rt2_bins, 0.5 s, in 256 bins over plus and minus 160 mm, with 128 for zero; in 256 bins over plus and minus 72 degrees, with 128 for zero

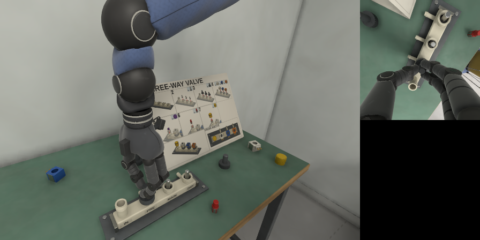R 702 -37 85, 0 0 -100, -99 -15 0, 2, tips 0 -13 176, 15 11 177, -15 12 178. Base. Camera 412 152 439, 60 -66 -45, -73 -68 2

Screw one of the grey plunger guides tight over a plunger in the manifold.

0 127 125 128 128 128 33 255 128 128 128 128 128 128 128 128 128 128 128 128
